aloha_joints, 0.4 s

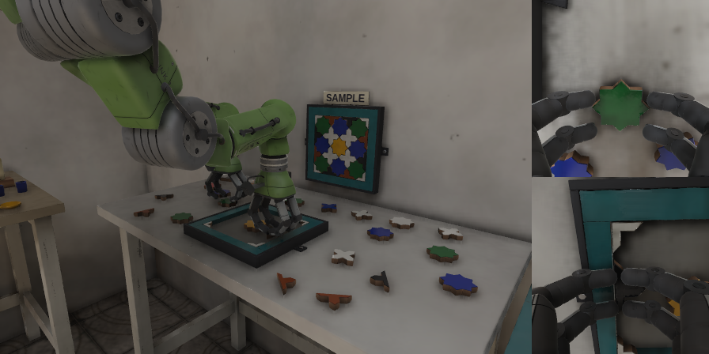R joints -16 0 23 71 142 115 67, 473 -87 36, 0 0 -100, -1 100 0, 3, tips 18 -10 129, 18 9 130, -18 9 130, -18 -10 130. L joints 3 29 12 38 29 -95 -52, 595 222 16, 0 0 -100, -21 98 0, 47, tips 18 32 131, 18 -31 130, -18 -31 130, -18 31 130. Torso joints 845. Base. Camera -76 -592 362, 70 67 -25, 69 -72 -1
[0.050, 0.507, 0.216, 0.662, 0.503, -1.655, -0.911, 0.37, 0.018, 0.032, 0.131, 0.018, -0.031, 0.130, -0.018, -0.031, 0.130, -0.018, 0.031, 0.130, -0.277, -0.002, 0.404, 1.242, 2.471, 2.015, 1.169, 0.02, 0.018, -0.010, 0.129, 0.018, 0.009, 0.130, -0.018, 0.009, 0.130, -0.018, -0.010, 0.130, 0.845, 0.000, 0.000, 0.000]

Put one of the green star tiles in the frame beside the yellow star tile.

[0.050, 0.531, 0.184, 0.636, 0.485, -1.611, -0.930, 0.37, 0.018, 0.031, 0.131, 0.018, -0.030, 0.130, -0.018, -0.030, 0.130, -0.018, 0.030, 0.130, -0.274, 0.009, 0.379, 1.225, 2.495, 1.970, 1.190, 0.00, 0.018, -0.007, 0.127, 0.018, 0.001, 0.126, -0.018, 0.001, 0.125, -0.018, 0.000, 0.124, 0.845, 0.000, 0.000, 0.000]
